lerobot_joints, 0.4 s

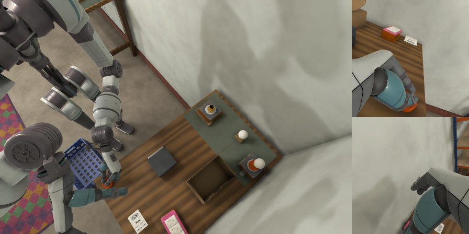R joints 95 61 -71 127 -135 107 -20, 661 -308 539, 76 19 -62, 7 -97 -21, 119, tips 21 -14 152, 30 130 154, 6 130 155. L joints 14 7 -55 105 -5 -42 82, 438 -312 41, 0 -80 -60, -100 -1 1, 0, tips 22 -45 154, 25 -66 156, 9 -55 93. Torso joints 562. Base. Camera 779 -163 1083, -18 31 -93, 87 50 0
{"right_j1.pos": 95.0, "right_j2.pos": 61.1, "right_j3.pos": -70.7, "right_j4.pos": 127.3, "right_j5.pos": -135.0, "right_j6.pos": 106.8, "right_j7.pos": -19.8, "right_grip.pos": 100, "right_thumb_x.pos": 21.3, "right_thumb_y.pos": -13.6, "right_thumb_z.pos": 151.9, "right_index_x.pos": 29.9, "right_index_y.pos": 129.6, "right_index_z.pos": 153.6, "right_middle_x.pos": 5.8, "right_middle_y.pos": 130.2, "right_middle_z.pos": 154.5, "left_j1.pos": 14.1, "left_j2.pos": 7.2, "left_j3.pos": -55.2, "left_j4.pos": 104.7, "left_j5.pos": -4.7, "left_j6.pos": -42.2, "left_j7.pos": 81.5, "left_grip.pos": 0, "left_thumb_x.pos": 21.7, "left_thumb_y.pos": -44.8, "left_thumb_z.pos": 153.7, "left_index_x.pos": 25.3, "left_index_y.pos": -66.3, "left_index_z.pos": 155.6, "left_middle_x.pos": 8.7, "left_middle_y.pos": -54.5, "left_middle_z.pos": 93.0, "t1.pos": 562.5, "forward.pos": 0.0, "left.pos": 0.0, "turn_left.pos": 0.0}

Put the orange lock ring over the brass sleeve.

{"right_j1.pos": 95.0, "right_j2.pos": 61.0, "right_j3.pos": -70.7, "right_j4.pos": 127.3, "right_j5.pos": -135.0, "right_j6.pos": 106.8, "right_j7.pos": -19.8, "right_grip.pos": 100, "right_thumb_x.pos": 21.2, "right_thumb_y.pos": -13.5, "right_thumb_z.pos": 151.9, "right_index_x.pos": 30.0, "right_index_y.pos": 129.5, "right_index_z.pos": 153.6, "right_middle_x.pos": 5.7, "right_middle_y.pos": 130.2, "right_middle_z.pos": 154.5, "left_j1.pos": 14.1, "left_j2.pos": 7.6, "left_j3.pos": -55.1, "left_j4.pos": 105.1, "left_j5.pos": -4.3, "left_j6.pos": -42.2, "left_j7.pos": 81.4, "left_grip.pos": 10, "left_thumb_x.pos": 20.7, "left_thumb_y.pos": -34.1, "left_thumb_z.pos": 153.0, "left_index_x.pos": 22.5, "left_index_y.pos": -82.2, "left_index_z.pos": 154.9, "left_middle_x.pos": 8.6, "left_middle_y.pos": -54.5, "left_middle_z.pos": 93.1, "t1.pos": 562.5, "forward.pos": 0.1, "left.pos": 0.0, "turn_left.pos": 0.0}
